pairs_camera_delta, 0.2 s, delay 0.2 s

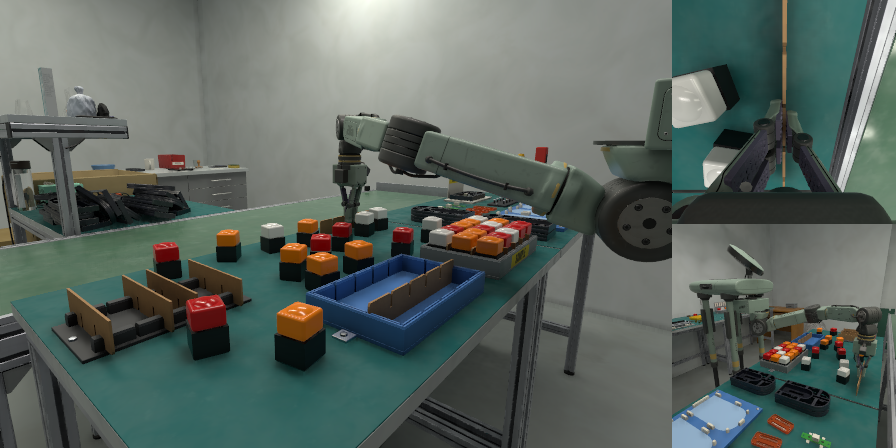R 37 -21 1083, 0 98 22, -76 -14 63, 2. Base. Camera 241, 0 -98 -21

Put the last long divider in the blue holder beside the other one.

position x=+0 y=-22 z=-8 rotation rx=+0.0 ry=+0.0 rz=+0.0 grip=-2 | base forward=+0 left=+0 turn_left=+0.0
